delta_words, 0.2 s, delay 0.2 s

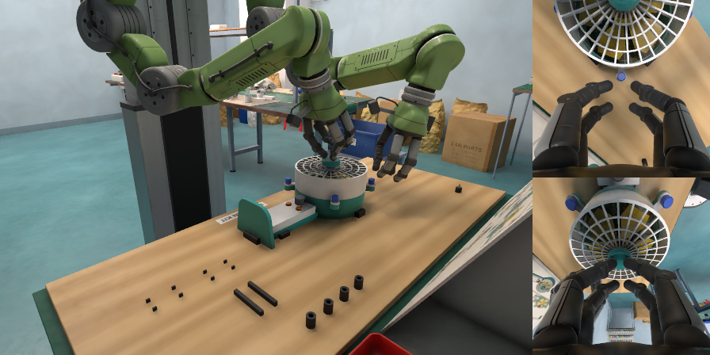R 140 209 696, 31 91 28, -67 0 74, 8, tips 18 -13 147, 18 11 147, -18 11 147, -18 -11 147. L 260 258 685, -26 97 1, 5 0 100, 24, tips 18 20 147, 18 -20 146, -18 -20 146, -18 20 146. Base. Camera 351, -1 37 93, 100 2 0

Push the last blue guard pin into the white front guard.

R left 36 up 23 near 31 tipnear 1 cw 2 tipleft 1 open 52t500474500i500528500m500527500r500473500 L right 24 up 41 away 19 tipnear 1 cw 5 tipright 5 open 37t500518500i500481500m500482500r500518500 B500500500
